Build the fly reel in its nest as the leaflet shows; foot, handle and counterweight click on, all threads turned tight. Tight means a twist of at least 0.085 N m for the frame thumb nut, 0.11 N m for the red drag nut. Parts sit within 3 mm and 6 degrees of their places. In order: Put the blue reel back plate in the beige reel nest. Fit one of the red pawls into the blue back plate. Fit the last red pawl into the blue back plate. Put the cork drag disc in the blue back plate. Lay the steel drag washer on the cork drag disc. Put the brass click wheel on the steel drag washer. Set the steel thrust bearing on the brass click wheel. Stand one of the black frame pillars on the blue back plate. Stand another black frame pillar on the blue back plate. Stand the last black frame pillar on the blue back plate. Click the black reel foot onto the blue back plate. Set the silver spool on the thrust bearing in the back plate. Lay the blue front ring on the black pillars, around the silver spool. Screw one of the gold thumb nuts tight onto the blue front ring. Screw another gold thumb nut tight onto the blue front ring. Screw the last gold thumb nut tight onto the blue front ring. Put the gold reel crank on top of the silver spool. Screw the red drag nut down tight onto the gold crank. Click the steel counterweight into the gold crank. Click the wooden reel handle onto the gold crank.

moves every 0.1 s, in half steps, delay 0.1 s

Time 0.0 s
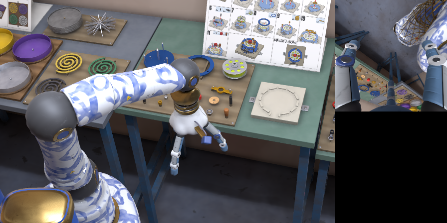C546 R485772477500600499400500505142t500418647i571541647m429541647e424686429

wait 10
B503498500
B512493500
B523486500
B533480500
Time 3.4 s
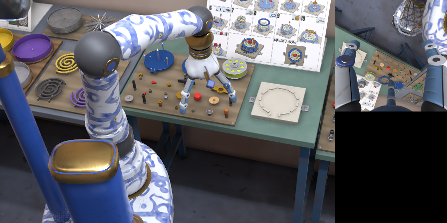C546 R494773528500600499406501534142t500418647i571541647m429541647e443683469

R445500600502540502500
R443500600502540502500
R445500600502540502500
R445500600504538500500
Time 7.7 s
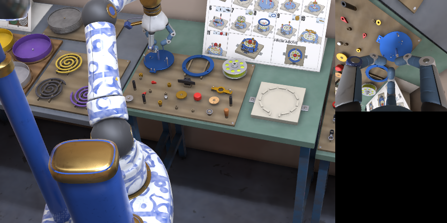C546 R457812629500600499532501595020t500481633i515508632m485509633e429723557

R499504508t500502499i497499499m503498498
Rt500501501i501501501m498501501
hold
Ri502501501
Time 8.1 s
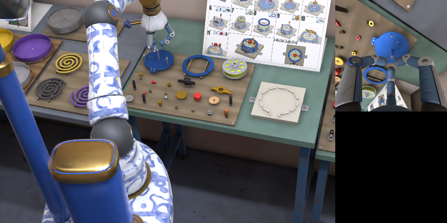C546 R457813631500600500536500593016t500483632i513508632m487507632e430725558

hold
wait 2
R500506500
R498514500
R498526502
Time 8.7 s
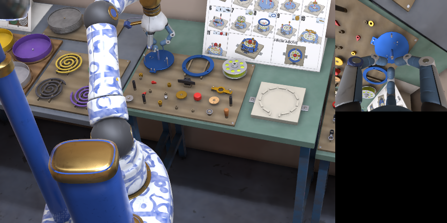C546 R457814631500600500535500594018t500483633i515509632m485508633e430725558

R496534502t500504500i498499500m503499500e493518509
R498532502t500506500i496498500m504498500e493518507
R498522502m505498500e496512506
Rt500505500i496497500m504497500
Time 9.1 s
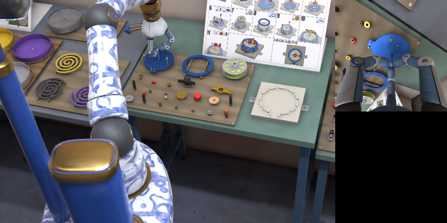C546 R456820632500600500535500593012t500487633i513507633m488507633e429728560

Rt500505500i496497500m504497500
Rt500505500i496497500m504497500
R500500500t500501499i499500499m501500499
Rt500505495i493496494m507496494
Rt500510491i487493488m513493488
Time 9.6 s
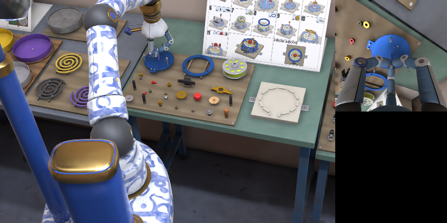C546 R456821631500600500535500594005t500491634i510506633m491505634e429729560

Rt500513489i483490485m517490484
Rt500512491m516491486
hold
hold
hold
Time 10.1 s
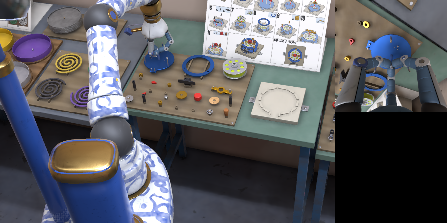C546 R456821632500600500535500594003t500491632i509505632m492505632e429729560

hold
R500496500
hold
hold
R500498500500502500500
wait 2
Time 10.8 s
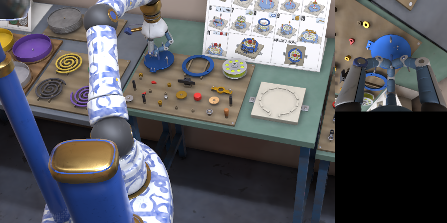C546 R456821632500600500536500593003t500491632i509505632m492505632e429729560

R502492498
R504482496
R517466487
R534454477
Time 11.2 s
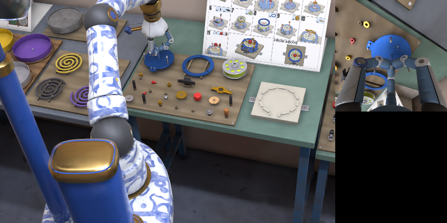C546 R456819631500600500536500593003t500491632i509505632m492505632e429728560

R557450465
R574458454
R585472447
R589484441
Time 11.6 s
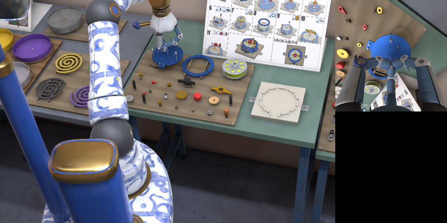C546 R467810625500600500536500593003t500492632i509505632m492505632e433720556

R589494441
R591498441e537486487
R591498441
R591498441
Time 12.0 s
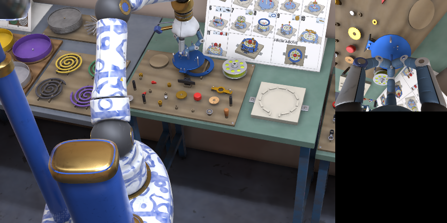C546 R486809613500600500536500593003t500492632i509505632m492505632e441715552

R593498442
R593500442
R591502441
R591504441
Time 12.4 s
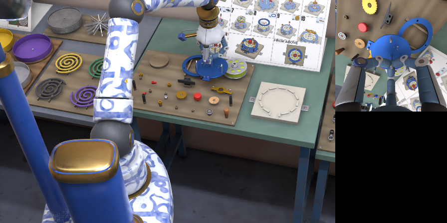C546 R505809601500600500536500593003t500492632i509505632m492505632e451714549

R591510441
R591516443e553518494
R591518441
R591520441
